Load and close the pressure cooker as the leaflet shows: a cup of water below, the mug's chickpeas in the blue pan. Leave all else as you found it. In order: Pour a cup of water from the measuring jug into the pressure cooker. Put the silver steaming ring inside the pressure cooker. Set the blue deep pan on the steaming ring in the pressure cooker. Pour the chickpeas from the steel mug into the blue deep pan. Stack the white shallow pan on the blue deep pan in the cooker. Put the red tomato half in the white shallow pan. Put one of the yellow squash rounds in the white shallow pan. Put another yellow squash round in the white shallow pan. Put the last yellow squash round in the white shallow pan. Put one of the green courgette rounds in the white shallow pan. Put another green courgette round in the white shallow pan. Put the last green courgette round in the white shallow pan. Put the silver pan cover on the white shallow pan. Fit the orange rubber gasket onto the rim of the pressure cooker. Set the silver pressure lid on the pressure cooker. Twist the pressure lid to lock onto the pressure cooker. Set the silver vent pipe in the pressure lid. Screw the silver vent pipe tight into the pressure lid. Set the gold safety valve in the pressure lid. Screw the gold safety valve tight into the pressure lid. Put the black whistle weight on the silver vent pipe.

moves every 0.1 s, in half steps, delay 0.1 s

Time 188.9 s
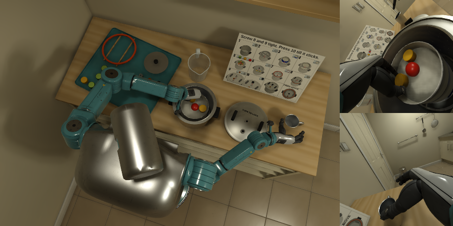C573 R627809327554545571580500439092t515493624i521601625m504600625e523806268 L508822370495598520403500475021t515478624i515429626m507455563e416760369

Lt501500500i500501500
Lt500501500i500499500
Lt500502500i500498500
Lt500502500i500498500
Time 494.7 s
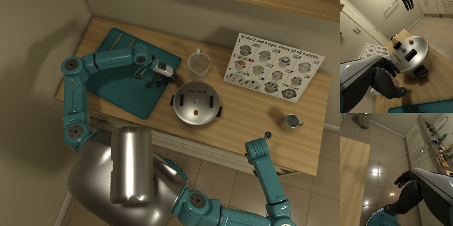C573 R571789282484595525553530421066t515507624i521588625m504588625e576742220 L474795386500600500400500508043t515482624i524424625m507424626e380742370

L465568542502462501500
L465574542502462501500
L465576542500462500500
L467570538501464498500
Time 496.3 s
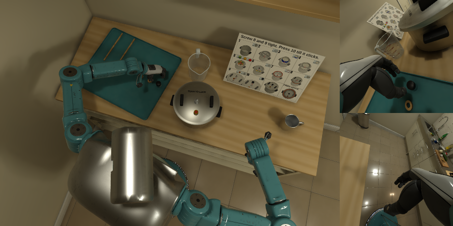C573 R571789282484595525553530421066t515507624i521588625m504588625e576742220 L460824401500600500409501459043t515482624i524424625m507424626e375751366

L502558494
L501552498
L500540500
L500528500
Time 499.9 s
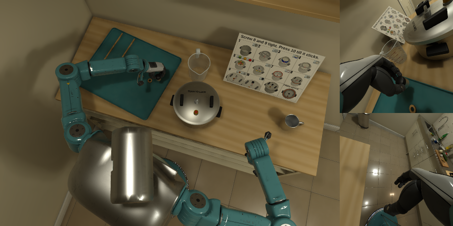C573 R571789282484595525553530421066t515507624i521588625m504588625e576742220 L464809397500600501410500457021t515474624i525438625m507438626e374746367

L566432450498488499500
L572442446500488500500
L578452442500488500500e570486518
L582464439500486500500e584488516
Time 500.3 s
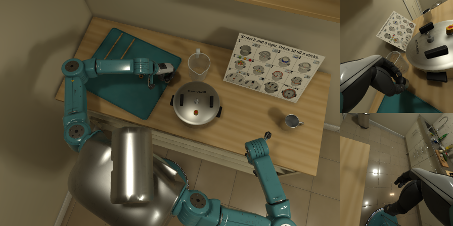C573 R571789282484595525553530421066t515507624i521588625m504588625e576742220 L478795387500600500414500450021t515474624i525438625m507438626e382743370

L582472437500486500500e589492511
L582472437500486500500
L582470437500486500500
L582466437500486500500
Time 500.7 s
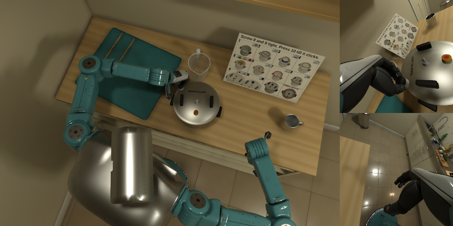C573 R571789282484595525553530421066t515507624i521588625m504588625e576742220 L496788374500600500419500441021t515474624i525438625m507438626e401741373

L576466443500488500500
L566468451500490500500
L550474462501492498500e563480485
L532480474501494498500e540486488
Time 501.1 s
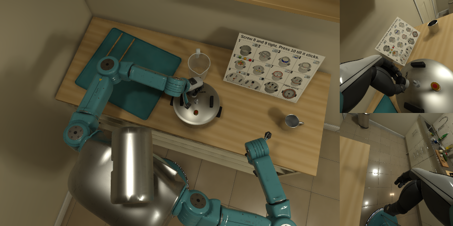C573 R571789282484595525553530421066t515507624i521588625m504588625e576742220 L512781361500600500425500434021t515474624i525438625m507438626e424738369

L517490485e523492492
L507496494
hold
hold
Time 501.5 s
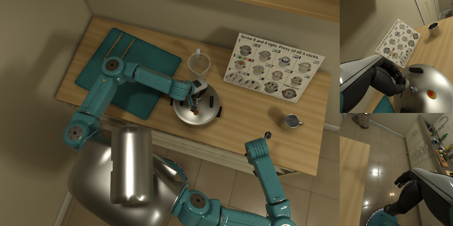C573 R571789282484595525553530421066t515507624i521588625m504588625e576742220 L514780359500600500426500433021t515474624i525438625m507438626e427737368

hold
hold
L499508502
L497518501
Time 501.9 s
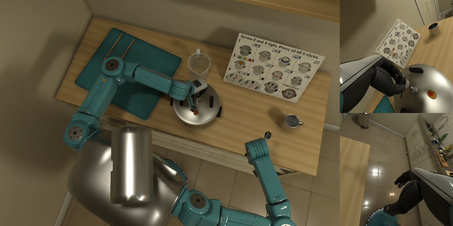C573 R571789282484595525553530421066t515507624i521588625m504588625e576742220 L514780360500600500426500433021t515474624i525438625m507438626e427737368

L495532502
L494538504i498508498m499511495
L497534503
L499522502
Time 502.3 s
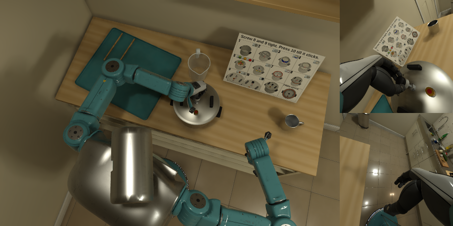C573 R571789282484595525553530421066t515507624i521588625m504588625e576742220 L513786360500600500426500433021t516474624i524438625m507438626e425740368

L500510500
hold
hold
L500500500
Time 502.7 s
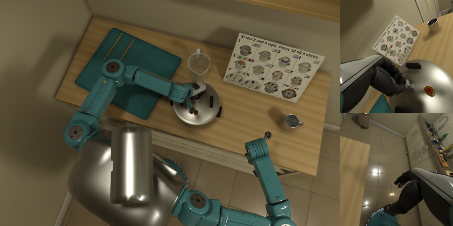C573 R571789282484595525553530421066t515507624i521588625m504588625e576742220 L513788360500600500426500433021t516474624i524438626m507438626e425742368

L500502500
L500504500
L500506500
L500506500
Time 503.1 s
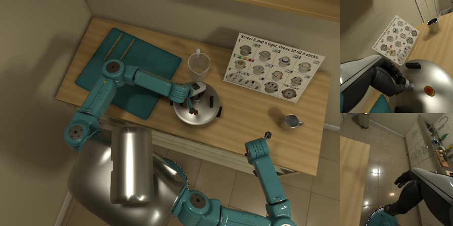C573 R571789282484595525553530421066t515507624i521588625m504588625e576742220 L513789360500600500426500433021t516474624i524438626m507438626e425742368

L500506500
L500508500
L500510500
L500512500
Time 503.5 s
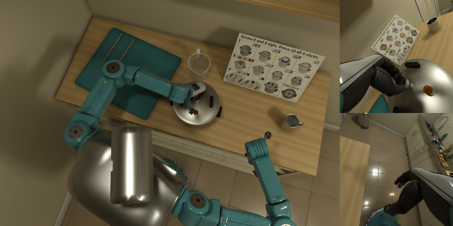C573 R571789281484595525553530421066t515507624i521588625m504588625e576742220 L513791360500600500426500433021t516474624i524438626m507438626e425743368

L500512500
L500510500
L500510500
L500508500
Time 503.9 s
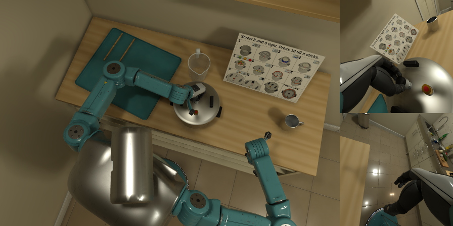C573 R571789282484595525553530421066t515507624i521588625m504588625e576742220 L513793360500600500426500433021t516474624i524438626m507438626e425745368

L501508503
L499510502
L500500500
hold
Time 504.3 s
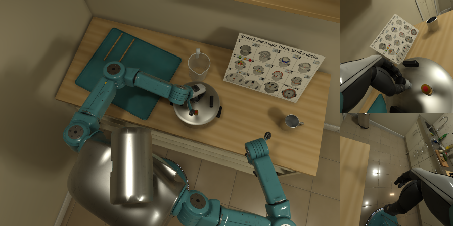C573 R571789281484595525553530421066t515507624i521588625m504588625e576742220 L513794360500600501426501433021t516474624i524438626m507439625e425745368

hold
L499500502
hold
hold
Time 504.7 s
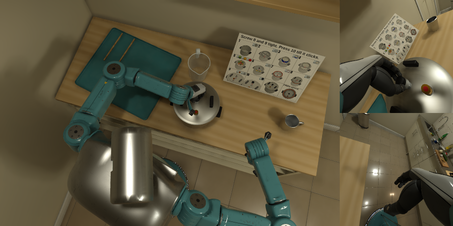C573 R571789281484595525553530421066t515507624i521588625m504588625e576742220 L513793360500600500426500433021t516474624i524438626m507439625e425745368

Lt501477493i498509497m499512494
L499502502t503466487i497515494m499518491
L499506502t503463484i497517493m499519489
L499508502t504461483i497518493m498521489
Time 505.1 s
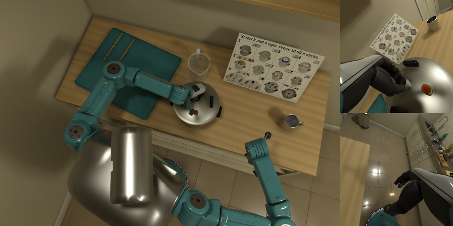C573 R571789281484595525553530421066t515507624i521588625m504588625e576742220 L513794360500600500426500433021t515474624i524439625m508439625e425745368

L500510500
L500514500
L500518500
L500522500
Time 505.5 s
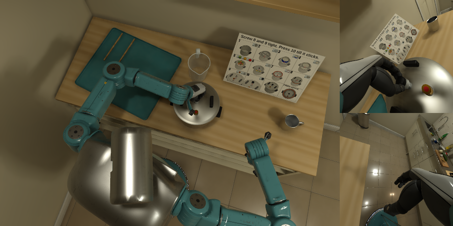C573 R571789281484595525553530421066t515507624i521588625m504588625e576742220 L513794360501600501426501433021t514474624i524439625m511438625e425745368

L500528500
L498532499i496518493m494520491
L497534501
L497538503
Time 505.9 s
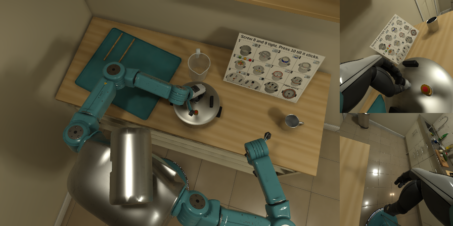C573 R570789281484595526553530421066t515507624i521588625m504588625e576742220 L513794360501600501426501433019t512474624i524440625m505439625e425746368

L498542506
L500502504499500502500
hold
hold
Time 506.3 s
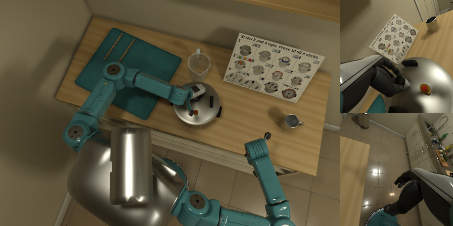C573 R571789281484595525553530421066t515507624i521588625m504588625e576742220 L513794360500600500425500433018t512474624i523439625m500444624e425746368

hold
L500502504
hold
L498500504499498502500
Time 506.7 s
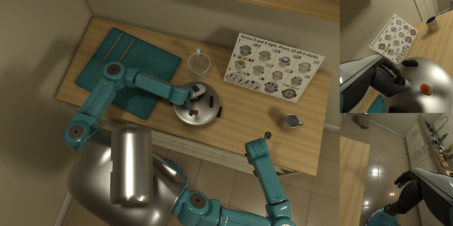C573 R571789281484595525553530421066t515507624i521588625m504588625e576742220 L513794360501600500425501433018t513474624i523439625m500444624e425746368

L498496504500496504500
hold
L500494504
hold
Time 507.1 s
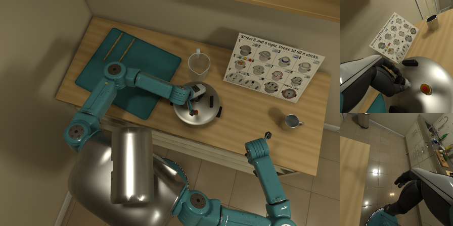C573 R571789281484595525553530421066t515507624i521588625m504588625e576742220 L513794360499600500426499432017t513473624i524438626m500444624e425746367

hold
Lt505462483
hold
hold
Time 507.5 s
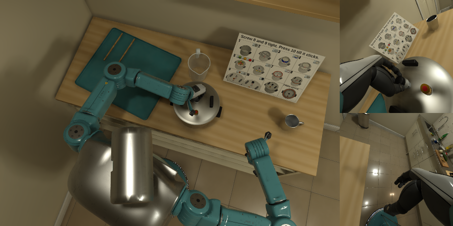C573 R571789281484595525553530421066t515507624i521588625m504588625e576742220 L513794360499600500426499432017t513473624i524438626m500444624e425746367

L500500500500500500500
hold
hold
hold
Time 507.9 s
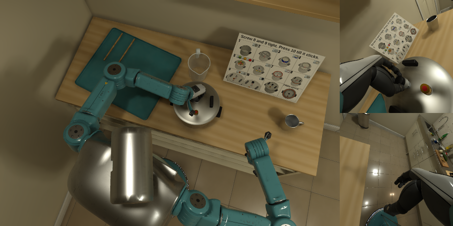C573 R571789282484595525553530421066t515507624i521588625m504588625e576742220 L513794360500600500426500433017t513473624i524438626m500444624e425746367

Lt503472491i498514495m504511495
Lt501492498i499504499m502503499
Lt500501500i500499500m499500500
Lt500501500i499498500m499499500
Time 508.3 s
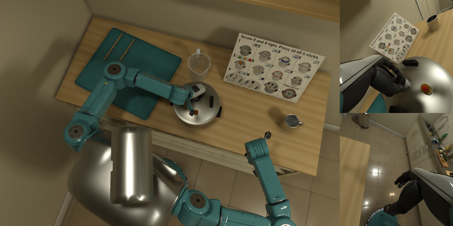C573 R571789282484595525553530421066t515507624i521588625m504588625e576742220 L513794360499600500426500432019t513474624i524438626m501443625e425746367

Lt500501500i499498500m499499500
Lt500501500i500498500m499498500
Lt501503500i500494500m500491500
Lt502508499i500489499m502484500
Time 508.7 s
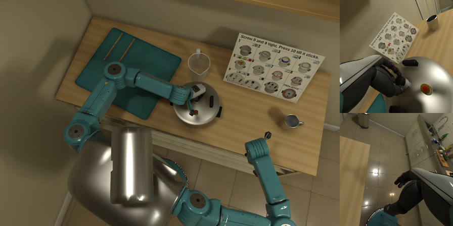C573 R571789282484595525553530421066t515507624i521588625m504588625e576742220 L513794360499600500426499432024t513477624i524435626m500441625e425746367

Lt502506500i500491500m504486501
Lt501502500i500495500m505492501
hold
Lm503499500
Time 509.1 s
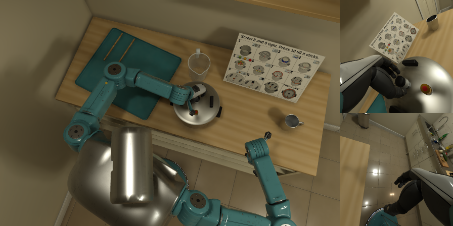C573 R571789282484595525553530421066t515507624i521588625m504588625e576742220 L513794360499600500426499432042t515482624i524425626m504426626e425746367

hold
hold
hold
hold
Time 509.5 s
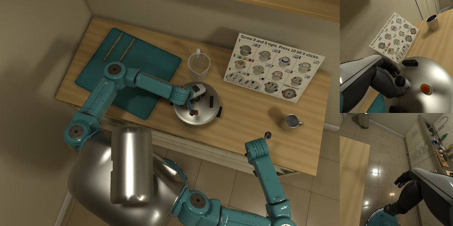C573 R571789282484595525553530421066t515506624i521588625m504588625e576742220 L513794360499600500426499432041t515481624i524425626m506426626e425746367

L499498502
L499488502
L499472502
L501454503500498500500
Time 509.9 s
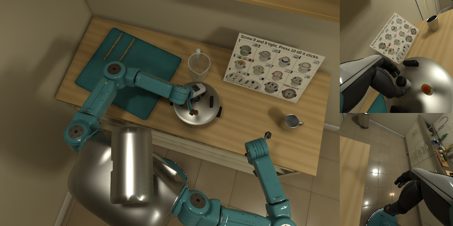C573 R571789282484595525553530421066t515507624i521588625m504588625e576742220 L513793360499600500426499432041t515481624i524425626m506426626e425746368

L502440501
L502434501
L500438500
L500454500
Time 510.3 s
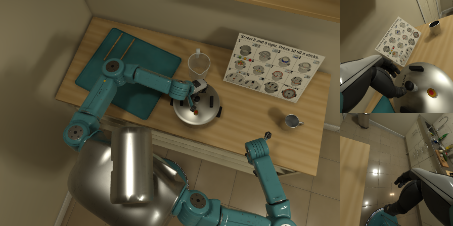C573 R571789282484595525553530421066t515507624i521588625m504588625e576742220 L513779360499600500427499432041t515481624i524425626m506426626e426739368

L500470500
L500486500
hold
hold
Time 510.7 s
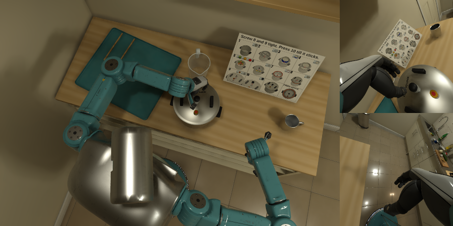C573 R571789282484595525553530421066t515507624i521588625m504588625e576742220 L513775360499600500427499432041t515481624i524425626m506426626e427737368

hold
L490502504e490494504
L475504509500496500500
L450506516500492500500
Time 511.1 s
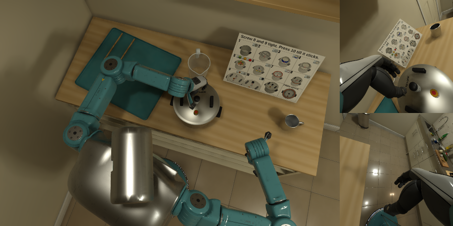C573 R571789281484595525553530421066t515507624i521588625m504588625e576742220 L512775361499600500427499432041t515481624i524425626m506426626e426736369

L430508523500490500500
L412510530500488500500
L399512534500486500500e405504515
L394512536499484502500
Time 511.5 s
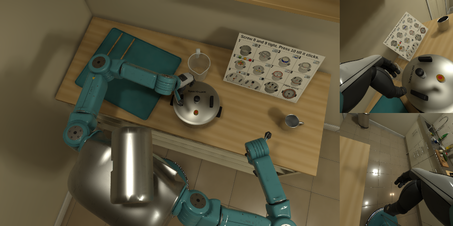C573 R571789282484595525553530421066t515507624i521588625m504588625e576742220 L496777366500600500433500426041t515481624i524425626m506426626e413738372

L393510538499484502500
L394512536500484500500
L394512536500484500500
L394512536499484502500e396492479
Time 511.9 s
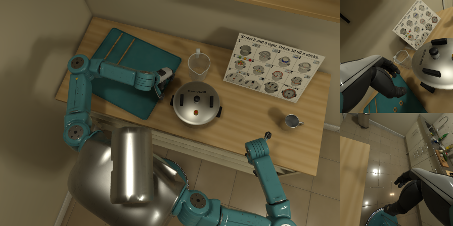C573 R571789282484595525553530421066t515507624i521588625m504588625e576742220 L473779374500600500442500419041t515481624i524425626m506426626e391739373

L394512536499484502500
L394512536500484500500
L394512536500484500500
L394512536500484500500
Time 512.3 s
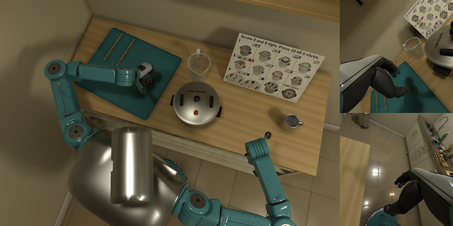C573 R571789282484595525553530421066t515507624i521588625m504588625e576742220 L451782382500600500452500412041t515481624i524425626m506426626e368738366

L397512535500484500500
L406510533500486500500
L419508527499488502500
L442506519499492502500
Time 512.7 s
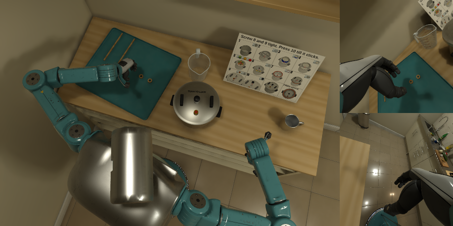C573 R571789282484595525553530421066t515507624i521588625m504588625e576742220 L430784389500600500462500408041t515481624i524425626m506426626e349735354

L464504513500496500500
L484502506
hold
hold
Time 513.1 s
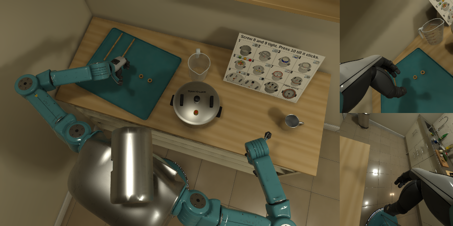C573 R571789281484595525553530421066t515507624i521588625m504588625e576742220 L423785391500600500464500407041t515481624i524425626m506426626e343733348

hold
Lt500503501i500496501m500498500
Lt500512502i499486502m500490501
Lt500523500i498478500m499479501
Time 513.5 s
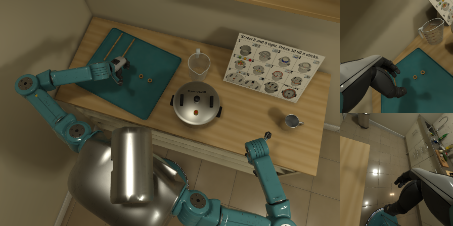C573 R571789282484595525553530421066t515507624i521588625m504588625e576742220 L423785391500600500464500407044t515483625i524423626m506425626e343733348

Lt500526498i498475497m498473500
Lt500520497i498482497m498478499
hold
hold
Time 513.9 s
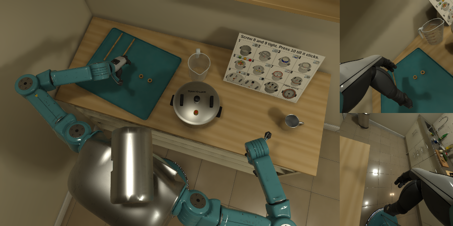C573 R571789282484595525553530421066t515507624i521588625m504588625e576742220 L423785391500600500464500407096t515510624i521395624m504396626e343733348

hold
R495500511500496500500 L512502498499498497500t500498501i500507502m500502500
R489500526500490500500e506496528 L528502496498498495500t500492501i500512501m500508499
R479500550500482500500e510496550 L550504495498496490500t500489501i500514501m500511500
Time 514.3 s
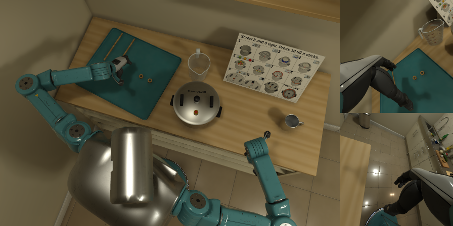C573 R570789284483595525556530423066t515507624i521588625m504588625e577742222 L426785390502600499465500406096t515510624i521401626m504397625e345734350

R470496572500476500500e511498574 L571508490497496486500t500487501m500511500
R463496591499470502500e507504592 L589510483494496482500m500505500
R458496602501466503500e500498604 L601510475493494480500m500505500
R455498605502462501500e495486606 L604510467492494477500t500504499i500504500m500502500e570526544
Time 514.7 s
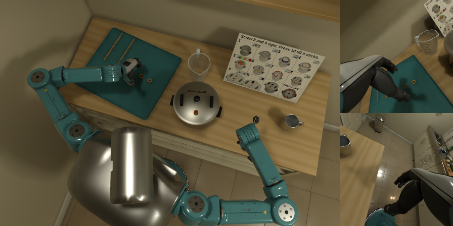C573 R563788299478595521568530434066t515507624i521588625m504588625e578742235 L441786388512599496468500405074t515497626i521409626m504407625e352737356

R454496606502462501500e489470604 L601510460492494477500t501490501i500512500m500508500e570524540
R454496606502462501500e482460601 L596510451495494476500t500500499i501500500m500501500e569528533
R455496605502464501500e475452596 L592510445495494476500t501486499i500506500m500504499
R455496605502464501500e465450594 L581510445494494478500t500504499i500493500m500498500
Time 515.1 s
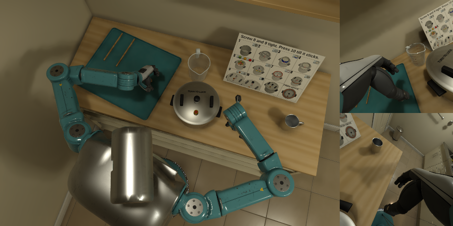C573 R553788321473595514584531455066t515507624i521588625m504588625e576737258 L463788379528596493472501404066t515493625i521415626m504411625e367743365

R456496605501462503500e459466589 L568508450492494482500
R456496607501462503500e451484588 L548506463495496487500
R455498605502464501500 L530506475498498490500
R458496597502466501500 L514500488
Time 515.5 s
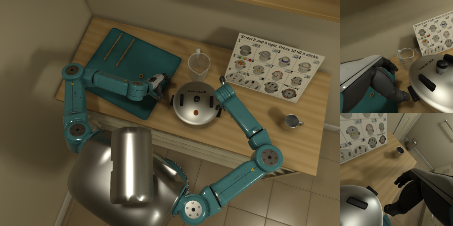C573 R544787343469595506592532479066t515507624i521588625m504588625e567729278 L477790369539591490476500403071t515496625i521410626m504410625e380749368

R462498582502472501500 L504500495
R474498558502480501500
R485500535502488501500
R493500517502494501500
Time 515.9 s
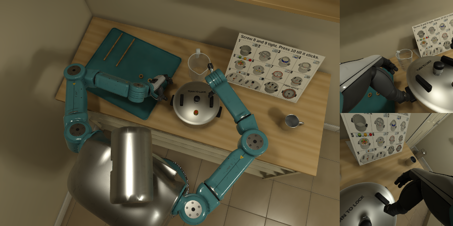C573 R537786358468595500595532497066t515507624i521588625m504588625e557729291 L478790368541591490476500403072t515497625i521410626m504410625e381750368

hold
hold
hold
hold
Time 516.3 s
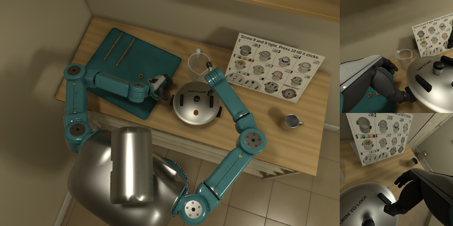C573 R536786360468595500595532499066t515507624i521588625m504588625e555729292 L478790368541591490476500403072t515497625i521410626m504410625e381750368

R500512500 L500512500
R500528500 L500528500
R500550500 L502548501500502500500
R500562500 L504564502
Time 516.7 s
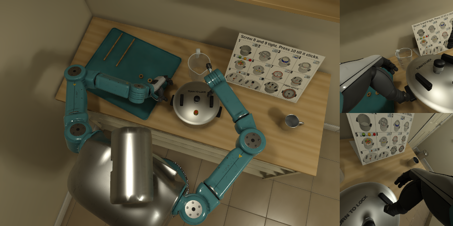C573 R536790360468595500595532499066t515507624i521588625m504588625e555731292 L478794368541591490476500403072t515497625i521410626m504410625e381752368

R498566499e497528501 L504572500500502500500
R500560500 L505570498
R500546500 L507562499
R500532500 L510554498e512522492
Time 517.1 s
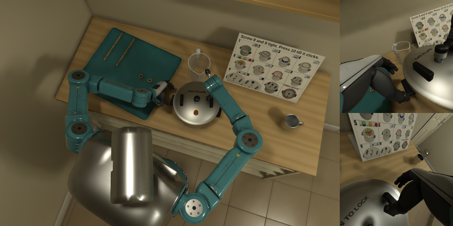C573 R536804360468595500595532498066t515507624i521588625m504588625e554738293 L479810368541591489475500403072t515497625i521410626m504410625e382761365

R500518500 L512550496e516520494
L515546495e516522494
L512538496
L510526498
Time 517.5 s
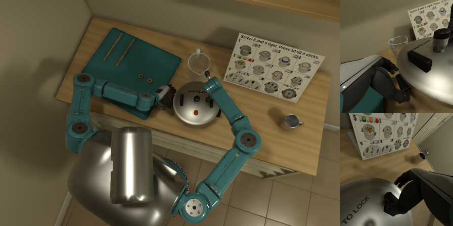C573 R536806360468595500595532499066t515507624i521588625m504588625e554739293 L482819367541591489475500403072t515497625i521410626m504410625e384764364

L505514498
hold
hold
L500500500
